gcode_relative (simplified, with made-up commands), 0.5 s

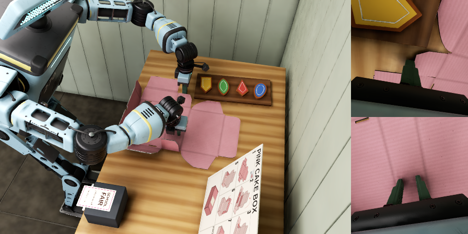R 576 -28 17, 0 26 -96, 100 -1 0, 30. L 575 209 17, 0 -6 -100, 0 -100 6, 0. Base. Camera 759 -856 1118, -13 63 -77, 98 20 -1

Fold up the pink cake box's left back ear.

T1 G91 G1 X0.0 Y0.0 Z0.0 A0.0 B0.0 C0.0 S29.7
T2 G91 G1 X0.5 Y-19.4 Z25.1 A-14.4 B0.1 C0.1 S0.3
M100 (base) 0.0 0.2 0.0
